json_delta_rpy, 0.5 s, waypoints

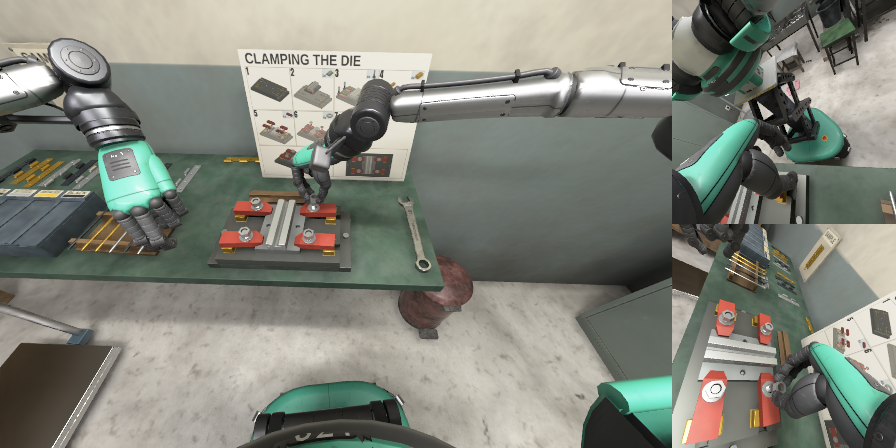R 503 4 100, 1 0 -100, 60 80 0, 12, tips 15 31 124, 24 57 125, 6 59 125, -10 43 56, -22 42 51. L 396 250 133, 1 -1 -100, 92 39 0, 30, tips 15 -24 124, 24 -69 125, 7 -69 125, -10 -40 66, -21 -39 60. Base. Camera 144 -8 426, 64 -7 -76, -9 -100 1

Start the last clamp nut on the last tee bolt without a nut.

{"right": {"position": {"x": -4.2, "y": 3.9, "z": -11.5}, "rotation": {"roll": -0.1, "pitch": 0.0, "yaw": -1.7}, "grip": 0.00, "thumb": {"thumb_x": -0.4, "thumb_y": 10.3, "thumb_z": -2.3}, "index": {"index_x": -0.5, "index_y": -3.8, "index_z": -1.3}, "middle": {"middle_x": 0.6, "middle_y": -6.7, "middle_z": -2.4}, "ring": {"ring_x": -0.1, "ring_y": 0.2, "ring_z": -0.1}, "little": {"little_x": 0.3, "little_y": 0.0, "little_z": 0.0}}, "left": {"position": {"x": -0.1, "y": 0.1, "z": 0.0}, "grip": 0.31, "thumb": {"thumb_x": 0.1, "thumb_y": 0.0, "thumb_z": 0.0}, "index": {"index_x": 0.0, "index_y": 0.1, "index_z": 0.0}, "middle": {"middle_x": 0.0, "middle_y": -0.1, "middle_z": 0.0}, "ring": {"ring_x": 0.0, "ring_y": -0.1, "ring_z": 0.0}, "little": {"little_x": -0.2, "little_y": -0.4, "little_z": -0.4}}, "base": {"forward": 0.0, "left": 0.1, "turn_left": 0.0}}
